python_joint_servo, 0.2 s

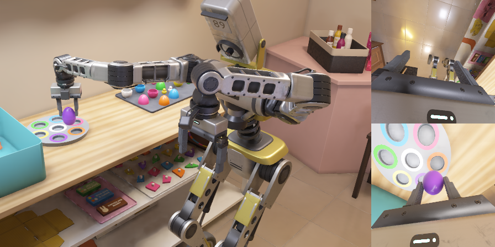R joints 97 7 97 78 81 83 45, 385 -562 115, -1 0 -100, -77 64 1, 50. L joints 131 34 -117 72 -58 99 -148, 499 235 328, 0 0 -100, 0 -100 0, 110. Torso joints 328. Base. Camera 1180 801 882, -65 -60 -46, -69 72 5
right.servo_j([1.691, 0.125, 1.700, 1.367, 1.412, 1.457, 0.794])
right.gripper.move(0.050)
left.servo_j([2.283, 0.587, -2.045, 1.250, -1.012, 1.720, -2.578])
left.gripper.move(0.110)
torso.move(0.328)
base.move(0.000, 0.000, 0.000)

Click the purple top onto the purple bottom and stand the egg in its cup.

right.servo_j([1.655, 0.161, 1.718, 1.189, 1.428, 1.454, 0.935])
right.gripper.move(0.044)
